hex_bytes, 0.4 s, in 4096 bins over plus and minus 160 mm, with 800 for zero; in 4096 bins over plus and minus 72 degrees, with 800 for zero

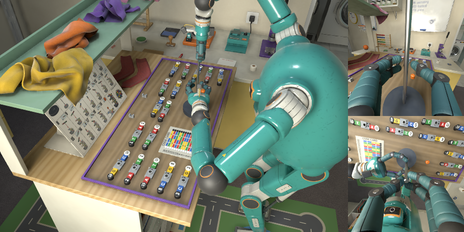R 110 636 1090, 0 100 0, 10 0 100, 0, tips 0 -9 146, 12 12 147, -12 4 144. L 104 766 1086, 1 0 100, 100 1 -1, 18, tips 0 18 145, 12 -17 147, -12 -17 146. Base. Camera 930, 0 66 75, 100 0 0

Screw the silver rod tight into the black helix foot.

800800800800800800E488007A280580082580280086680D800800800800800800DA2800800800800800800800800800800800800
